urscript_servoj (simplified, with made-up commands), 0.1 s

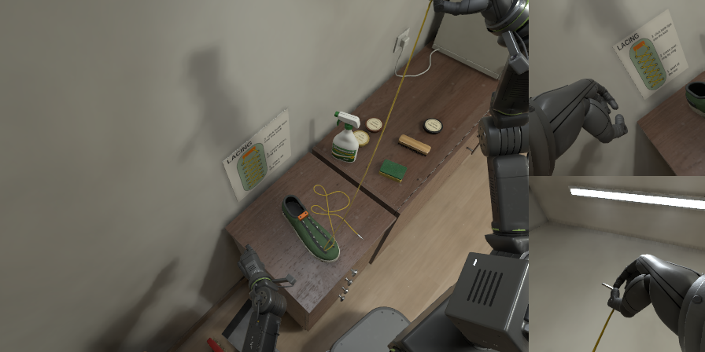R joints 122 29 -34 70 70 -46 23, 466 -142 964, 71 69 -11, 15 0 99, 0, tips 15 32 91, 16 43 92, 6 37 55, -8 35 49, -18 34 45. L joints 51 74 -62 126 22 -44 75, 535 242 252, 43 -21 -88, -90 2 -44, 4, tips 15 -27 90, 15 -52 91, 6 -36 62, -8 -34 55, -18 -33 50. Torso joints 779. Base. Camera 193 322 1295, 46 -22 -86, -59 -80 -10
right: servoj([2.1293, 0.5031, -0.6001, 1.2276, 1.2288, -0.8109, 0.3942])
right: rq_move(255)
right: set_thumb([0.015, 0.032, 0.091])
right: set_index([0.016, 0.043, 0.092])
right: set_middle([0.006, 0.037, 0.055])
right: set_ring([-0.008, 0.035, 0.049])
right: set_little([-0.018, 0.034, 0.045])
left: servoj([0.8838, 1.2909, -1.0796, 2.2073, 0.3861, -0.7702, 1.3167])
left: rq_move(242)
left: set_thumb([0.015, -0.027, 0.090])
left: set_index([0.015, -0.052, 0.091])
left: set_middle([0.006, -0.036, 0.062])
left: set_ring([-0.008, -0.034, 0.055])
left: set_little([-0.018, -0.033, 0.050])
set_torso([0.779])
set_base([0.000, 0.000, 0.0000])

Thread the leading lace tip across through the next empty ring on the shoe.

right: servoj([2.0659, 0.6387, -0.5280, 1.2658, 1.3531, -0.8803, 0.3022])
right: rq_move(254)
right: set_thumb([0.016, 0.037, 0.089])
right: set_index([0.017, 0.038, 0.089])
right: set_ring([-0.008, 0.036, 0.048])
left: servoj([0.8843, 1.2902, -1.0797, 2.2074, 0.3861, -0.7718, 1.3163])
left: rq_move(241)
left: set_thumb([0.014, -0.027, 0.091])
left: set_index([0.015, -0.051, 0.091])
left: set_middle([0.006, -0.036, 0.061])
left: set_ring([-0.009, -0.034, 0.055])
left: set_little([-0.018, -0.033, 0.049])
set_base([0.000, 0.000, 0.0002])
